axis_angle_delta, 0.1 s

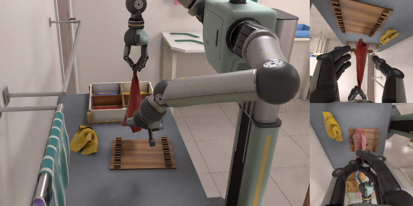R 433 15 365, 0 9 -100, -100 -1 -1, 0, tips 0 -7 145, 23 -4 145, 0 10 149, -23 -4 144. L 427 204 221, 3 -77 -64, 100 4 0, 52, tips 0 36 145, 23 -34 147, 0 -34 147, -23 -34 147. Base. Camera 549 1211 800, -14 -89 -44, -99 15 3

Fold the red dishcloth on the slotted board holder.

right position: -0.1 -0.1 0.0; thumb: 0.0 1.0 -0.5; index: 0.0 0.0 0.0; middle: 0.0 -1.2 -0.4; ring: 0.0 0.0 0.0
left position: 0.0 -0.1 0.0; gripper: 5.2; thumb: 0.0 -0.1 0.1; index: 0.0 0.0 0.0; middle: 0.0 -0.1 0.0; ring: 0.0 -0.1 0.0
base: 0.0 0.0 0.0
